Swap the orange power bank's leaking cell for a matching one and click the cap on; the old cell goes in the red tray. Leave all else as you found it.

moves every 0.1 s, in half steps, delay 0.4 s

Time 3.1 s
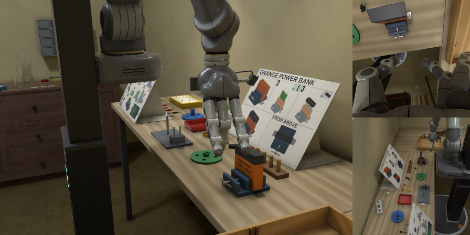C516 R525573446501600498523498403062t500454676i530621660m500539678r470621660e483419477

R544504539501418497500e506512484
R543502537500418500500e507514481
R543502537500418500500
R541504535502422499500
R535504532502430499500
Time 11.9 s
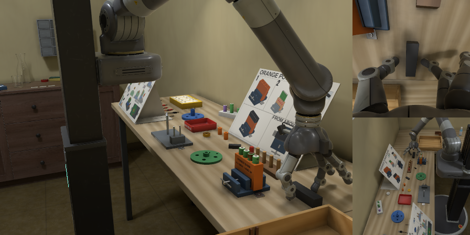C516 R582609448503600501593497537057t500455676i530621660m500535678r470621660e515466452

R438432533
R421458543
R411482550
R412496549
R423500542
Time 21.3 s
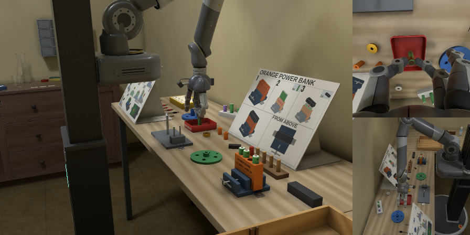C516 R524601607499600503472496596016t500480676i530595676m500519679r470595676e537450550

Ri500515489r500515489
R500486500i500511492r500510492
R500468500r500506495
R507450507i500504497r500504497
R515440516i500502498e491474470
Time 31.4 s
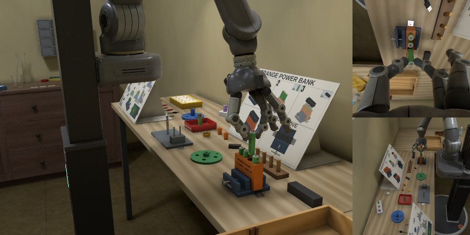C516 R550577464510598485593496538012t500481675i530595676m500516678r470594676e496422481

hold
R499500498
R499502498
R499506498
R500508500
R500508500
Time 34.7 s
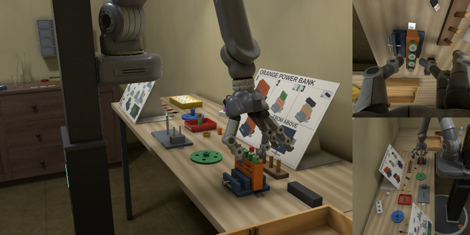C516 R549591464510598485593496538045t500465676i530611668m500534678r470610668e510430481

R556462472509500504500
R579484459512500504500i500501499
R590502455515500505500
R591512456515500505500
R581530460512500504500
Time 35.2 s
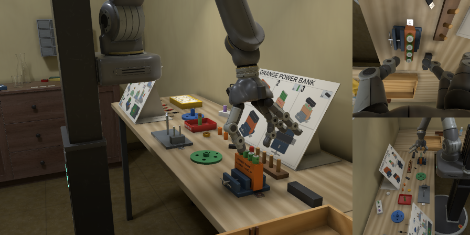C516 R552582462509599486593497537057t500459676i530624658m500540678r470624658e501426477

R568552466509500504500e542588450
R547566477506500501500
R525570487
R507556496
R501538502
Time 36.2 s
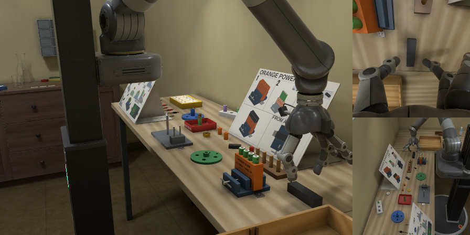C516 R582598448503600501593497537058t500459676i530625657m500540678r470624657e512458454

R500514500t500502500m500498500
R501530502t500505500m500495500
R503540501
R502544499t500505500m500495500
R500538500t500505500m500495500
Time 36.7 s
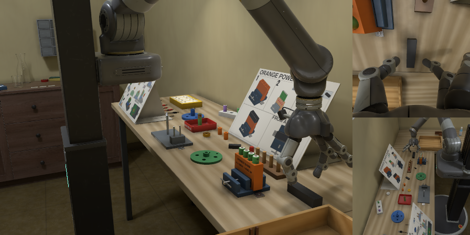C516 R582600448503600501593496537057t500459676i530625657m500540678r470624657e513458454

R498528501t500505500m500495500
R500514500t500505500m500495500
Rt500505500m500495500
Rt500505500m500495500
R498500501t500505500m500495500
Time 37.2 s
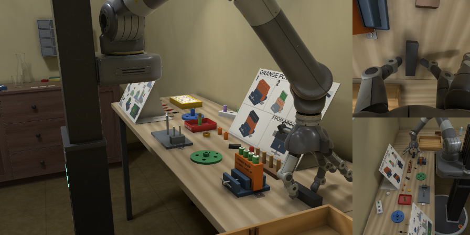C516 R582611448503600501593497537044t500465676i530625657m500532678r470624657e516466453

Rt500505500m500495500
Rt500505500m500495500
Rt500505500m500495500
Rt500505499i500499501m500492498
Rt500515494i500495505m500476490r500494505
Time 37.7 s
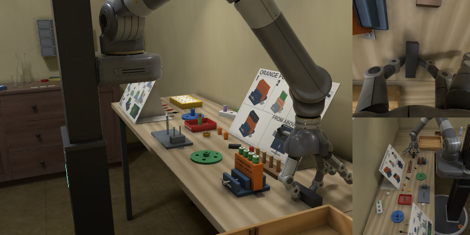C516 R582612448503600501593497537030t500472676i530625657m500525678r470624657e517467453

Rt500525488i500493506m500462480r500493506
Rt500528487i500492506m500459477r500492506
Rt500528487i500491507m500458477r500492506
Rt500527488i500494504r500492506
Ri500497502r500492505
R500496500r500492505
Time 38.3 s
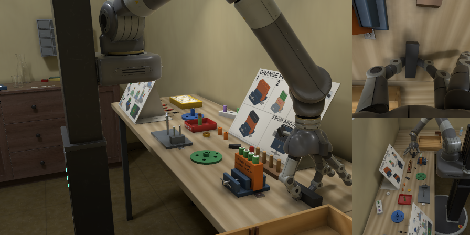C516 R582612448503600501593496537022t500476675i530618663m500522677r470619662e517467453

R500478500i500502499r500492505
R500456500r500492505
R500432500r500492505e475458502
R498412501
R490402504
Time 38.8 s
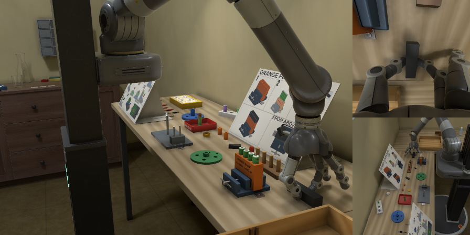C516 R582611448503600501593497537022t500477675i530606672m500522677r470607670e517467453

R480400513
R452420526
R428446539
R411474547e447442522
R406492550e454452520
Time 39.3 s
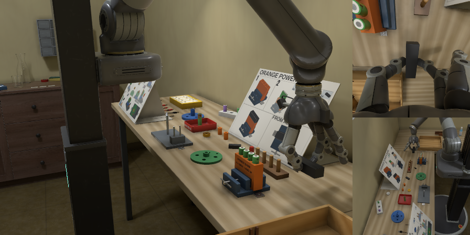C516 R581589448504600501593496537022t500477675i530608670m500522677r470598675e509453456

R411502547
R424506541
R447512529
R470516517
R487514509
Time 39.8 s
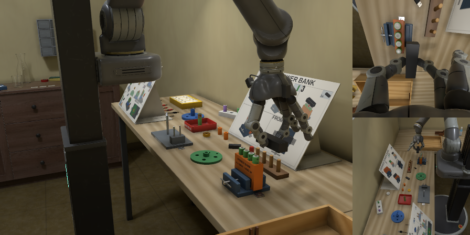C516 R559579460504600500593496537022t500477675i530608670m500522677r470598675e496434463

R495506503
R497500502501500502500
R498500501
hold
hold
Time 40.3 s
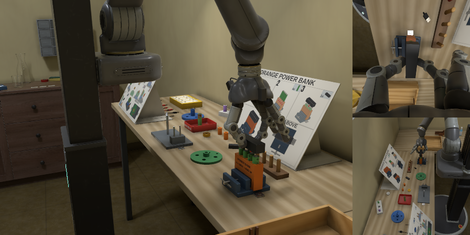C516 R549582466504600501593496537022t500477675i530608670m500522677r470598676e493430466

R500506500500502500500
R499512498
R499520498
R500524500
R500524500
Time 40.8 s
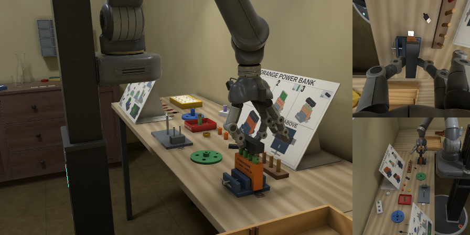C516 R549582466503600501593497537022t500477675i530608670m500522677r470598676e493430466

R500520500
R500516500
R500512500
R500510500
R500514500
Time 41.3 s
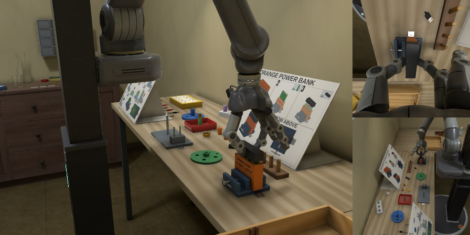C516 R549588466503600501593497536022t500477675i530608670m500522677r470598676e497433464

R500518500
R500520500
R500520500
hold
hold
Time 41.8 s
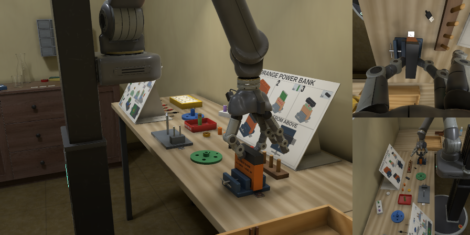C516 R549590466503600501593496536022t500477675i530608670m500522677r470598676e499435464

R500512500
R500504500
R500498500
R500492500
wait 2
R499498498t500521491m500468485
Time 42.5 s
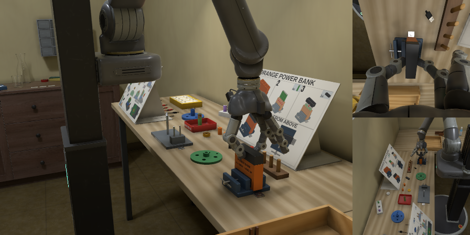C516 R549590466503600501593497536022t500477675i530608670m500522677r470598676e499435464

R499502498t500507498m500488497
Rt500499500m500501500
R500502500t500498500m500502500
Rt500497500m500503500
R500500500t500496500m500503500
R500484500t500486500i500508494m500513500r500513492
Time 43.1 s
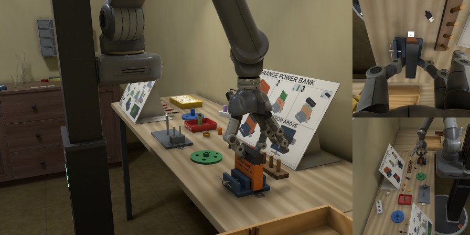C516 R549590466503600501593497536024t500475675i530608670m500523678r470598676e499434464

R500464500t500480500i500512491m500520500r500516490e471480502
R497446502i500512491r500516490
R490434504t500489500i500508493m500510500r500515489
R479426511i500505495r500511491
R464426518i500505496r500508493
R455440522i500505496
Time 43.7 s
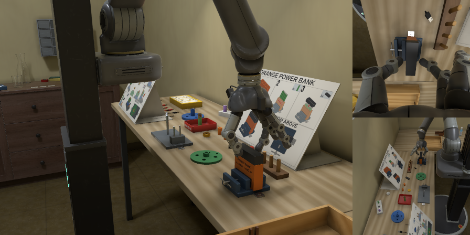C516 R549586466503600501593497536049t500463676i530614666m500535678r470607670e496432465

R453458523
R462472519i500504496r500501499
R474482514i500502498
R485492507
hold
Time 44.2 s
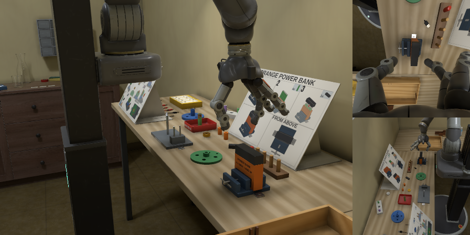C516 R541567469504600501593496536069t500453676i530621660m500545678r470623658e481419475

R500500500
hold
hold
hold
hold
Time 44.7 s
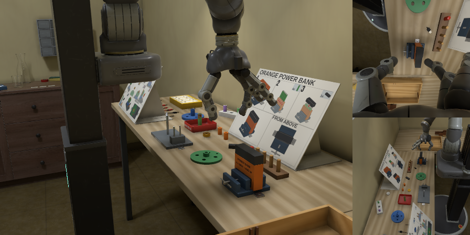C516 R535563472503600501593497536069t500453676i530624657m500545678r470624657e475414481

hold
hold
hold
hold
hold
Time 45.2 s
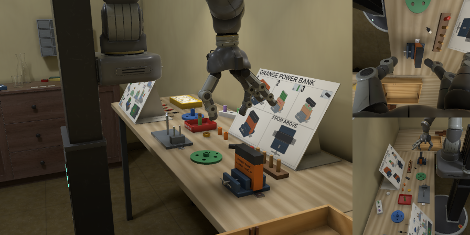C516 R535563472503600501593497536069t500453676i530624657m500545678r470624657e475414481

hold
hold
hold
hold
hold
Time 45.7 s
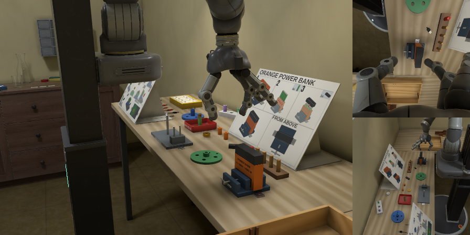C516 R535563472503600501593497536069t500453676i530624657m500545678r470624657e475415481

done
